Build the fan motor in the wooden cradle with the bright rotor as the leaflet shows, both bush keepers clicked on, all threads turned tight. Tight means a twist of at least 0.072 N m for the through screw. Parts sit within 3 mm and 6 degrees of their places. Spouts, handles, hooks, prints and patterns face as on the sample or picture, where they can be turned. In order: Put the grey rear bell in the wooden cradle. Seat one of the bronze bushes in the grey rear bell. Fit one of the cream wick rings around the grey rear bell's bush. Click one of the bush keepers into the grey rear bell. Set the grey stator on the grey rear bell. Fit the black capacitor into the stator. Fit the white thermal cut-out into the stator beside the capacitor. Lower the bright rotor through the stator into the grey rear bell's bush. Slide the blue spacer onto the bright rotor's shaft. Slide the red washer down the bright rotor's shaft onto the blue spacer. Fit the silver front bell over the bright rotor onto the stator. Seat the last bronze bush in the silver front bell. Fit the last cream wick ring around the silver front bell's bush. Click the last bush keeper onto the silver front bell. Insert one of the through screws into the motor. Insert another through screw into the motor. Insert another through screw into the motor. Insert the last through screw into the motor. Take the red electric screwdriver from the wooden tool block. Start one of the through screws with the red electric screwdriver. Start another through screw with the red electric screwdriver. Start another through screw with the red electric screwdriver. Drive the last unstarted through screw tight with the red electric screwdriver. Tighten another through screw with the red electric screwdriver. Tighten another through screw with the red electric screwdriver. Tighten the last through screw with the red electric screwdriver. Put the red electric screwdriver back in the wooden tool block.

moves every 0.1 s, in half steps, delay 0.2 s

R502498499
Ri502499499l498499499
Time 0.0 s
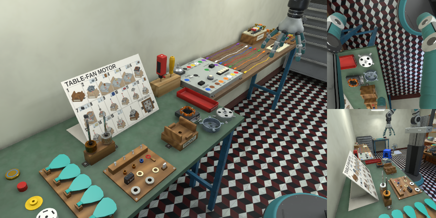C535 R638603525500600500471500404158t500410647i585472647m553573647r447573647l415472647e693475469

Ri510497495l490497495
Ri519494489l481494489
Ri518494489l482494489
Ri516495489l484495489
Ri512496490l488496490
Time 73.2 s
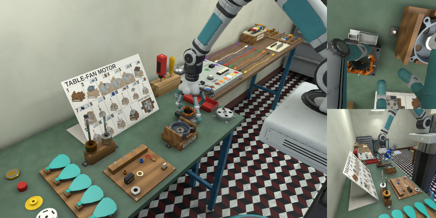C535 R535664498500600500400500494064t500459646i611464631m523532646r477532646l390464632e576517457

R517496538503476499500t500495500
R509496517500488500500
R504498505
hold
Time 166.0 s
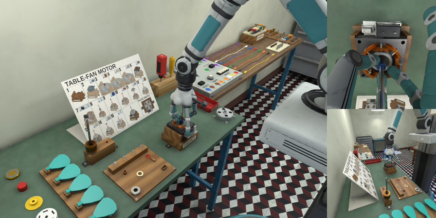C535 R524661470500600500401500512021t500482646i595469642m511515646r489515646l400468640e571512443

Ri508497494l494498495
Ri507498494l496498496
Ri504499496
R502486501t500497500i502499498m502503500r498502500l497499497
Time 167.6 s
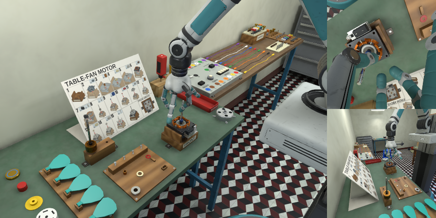C535 R517643462500600500422500562028t500478646i608465633m513518647r487517646l389464631e578503434

R473536472500562500500
R474536470500564500500i504499496
R474536470501564503500
R474536470501562503500i503500498
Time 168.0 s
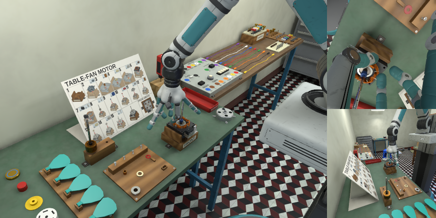C535 R510651456501600500459500591028t500478646i608464634m513518647r487517646l389464631e571508433

R471536471500562500500
R473536472500564500500i503499497
R473536472499564502500i504499496
R474536470501564503500i503499497
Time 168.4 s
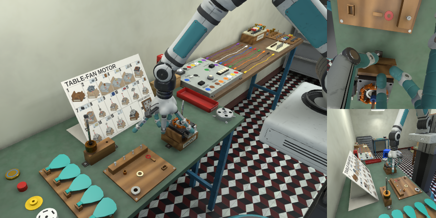C535 R504660449501600500505500600028t500478646i610465632m513518647r487517646l389464631e563515431

R474536470502562501500
R474536470500562500500
R474534473499560502500
R477528477499552502500
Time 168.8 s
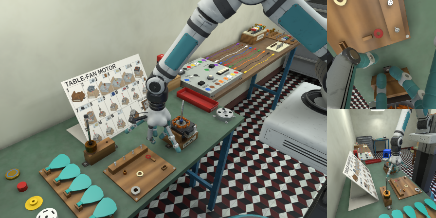C535 R497668443501600501549499587028t500478646i613464629m513518647r487517646l388464630e556522429

R484520481499540502500
R491512488500524500500
R498504496502510501500
hold
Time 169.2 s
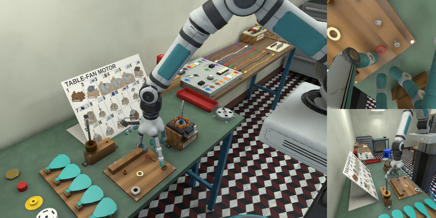C535 R492674438500600500576500565028t500478646i613464629m513518647r487517646l388464630e552528427

hold
R500516500
R496534500
R496542500
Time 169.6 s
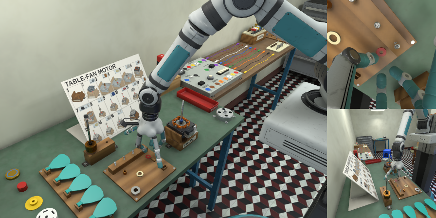C535 R492675438500600500578500563028t500478646i613464629m513518647r487517646l388464630e551529426

R497536501
R502528501
R502518501499500502500
R504508500
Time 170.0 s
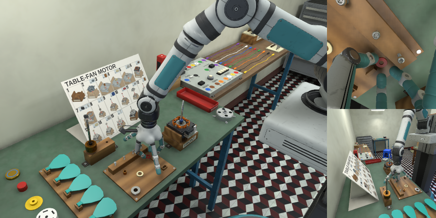C535 R491683438500600500578500563028t500478646i613464629m513518647r487517646l388464630e548536427

R504506500
Rt500499501r500501501
hold
Rt500500501m500499501r500500501l499500499
Rt500504501m498497501r502497501
hold
Rt500505500m497496500r503496500l498499498
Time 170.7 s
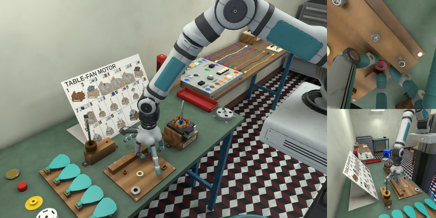C535 R491684438500600500578500563027t500479646i613464629m513518646r487517646l389464631e547537427

Rt500505500m497495500r503496500
R505508499t500508496i498500502m496494497r505494497l499499499
Rt500516491i494502505m492488492r508489492l502501502
Rt500519488m490486490r510486490l506502505
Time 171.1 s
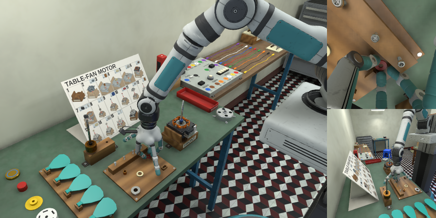C535 R490684438499600500578500563018t500484647i613464629m510514647r490514647l389464631e547537427

Rt500510495i494502505m495493496r505493496l508503506
Rt500513493i494502505m493491494r507490494l507502506
Rt500513492i494502505l506502505
Rt500511493i494502504r506491494l506502504
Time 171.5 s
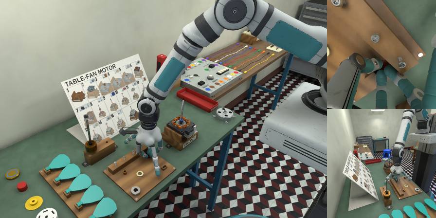C535 R490685438500600500578500563007t500489644i607465634m507510644r493510645l394465635e547538427

Rt500509494i494502504m495493495r505493495l504501503
Rt500507496i493502504m496495497r504494497
R504500500t500506496i493502504r504495497l503501502
R504496500i494502504m497496497r503495497l501500501
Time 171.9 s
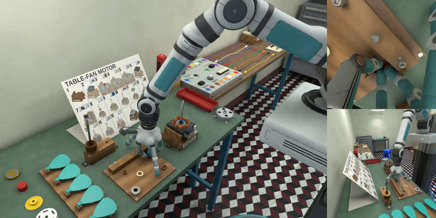C535 R490685438500600500578500563007t500490645i600468639m507510645r493510645l401468640e547537427

R504486500t500505497i495502503r503496497
R505476499i496501502m497497498r503497498l500500499
R505466499t500504498i499500500
R503466499i499500500m497497498r502497498l501501500
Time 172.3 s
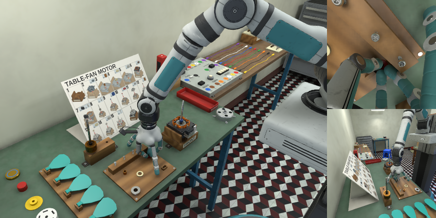C535 R491684438500600500578500563007t500490644i593470644m508510645r493510645l402468641e547537427

R503476499i498501500l505502503
Rt500503498i498501501l507502504
Rm498498498r502498498
Rt500502499m498498499
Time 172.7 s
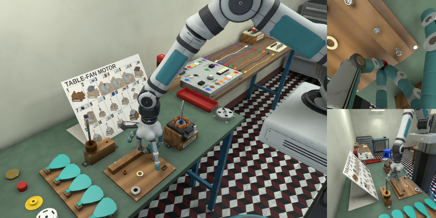C535 R491678438500600500578500563007t500490645i591470644m508510645r493510645l403469641e549532427

R501498498r501498499
R496500488t500503498m497498498r502497498l501501500
R491504476t500504498
R490512471t500503498m498498498r502498499l501501500
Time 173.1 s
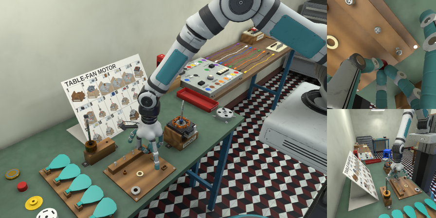C535 R491678438500600500578500563007t500489645i589471645m508510645r493510645l409470645e549532427

R491518472
R493520477
R494518483
R499510490t500503498r502497498
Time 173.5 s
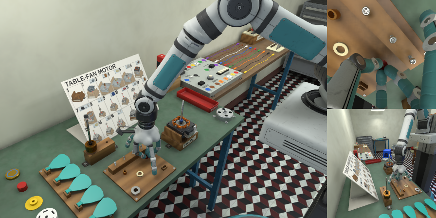C535 R489681432500600500578500563007t500489645i589471645m508510645r493510645l411471645e547535423

hold
hold
Rt500504498m497497498
Rt500505497m497496497r503496497
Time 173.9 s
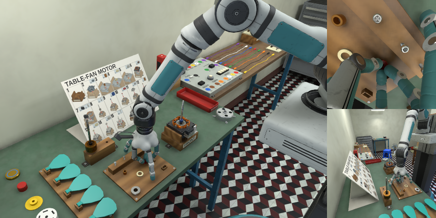C535 R487683430500600500578500563007t500489644i589471645m508510645r493510645l411471645e546537422

Rm496496497
hold
hold
R505474503
